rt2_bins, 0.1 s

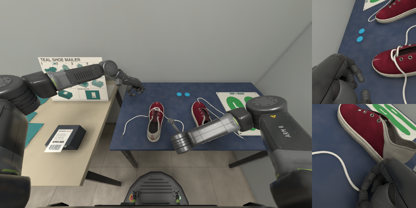R 348 -170 5, 17 8 -98, 46 -89 0, 0, tips 17 39 107, 19 51 109, 7 44 68, -10 42 60, -22 40 55. L 560 116 152, -7 -4 -100, -47 88 0, 5, tips 17 -32 106, 18 -62 108, 6 -43 74, -10 -40 66, -21 -39 60. Base. Head 0 46. Camera 101 0 601, 65 0 -76, 0 -100 0

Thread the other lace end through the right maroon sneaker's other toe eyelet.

0 127 128 128 128 128 128 255 127 126 128 127 131 129 128 128 129 128 128 129 129 128 129 128 128 128 128 128 128 240 128 128 128 128 128 128 128 128 128 128 128 128 128 128 128 128 128 128 128 128
